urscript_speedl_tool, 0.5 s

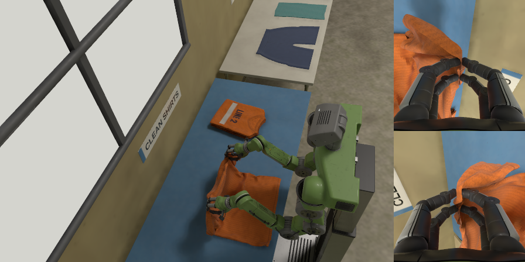R -26 1665 1202, -71 67 24, 62 75 -24, 0, tips 18 -10 143, 18 6 142, -18 7 143, -18 -9 144. L -148 1624 834, -71 67 23, -64 -74 18, 0, tips 19 9 144, 18 -5 142, -18 -8 144, -18 8 144. Base. Camera 2710, -10 76 64, 99 13 0

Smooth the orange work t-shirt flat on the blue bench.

speedl(in_tool([0.002, 0.039, -0.046, 0.00, 0.00, 0.00]), a=5) # right
rq_move(255) # right
set_thumb([0.000, 0.000, 0.000]) # right
set_index([0.000, 0.000, 0.000]) # right
set_middle([0.000, 0.000, 0.000]) # right
set_ring([0.000, 0.000, 0.000]) # right
speedl(in_tool([0.001, -0.041, -0.045, 0.00, 0.00, 0.00]), a=5) # left
rq_move(255) # left
set_thumb([0.000, 0.000, 0.000]) # left
set_index([0.000, 0.000, 0.000]) # left
set_middle([0.000, 0.000, 0.000]) # left
set_ring([0.000, 0.000, 0.000]) # left
set_base([0.064, 0.000, -0.002])
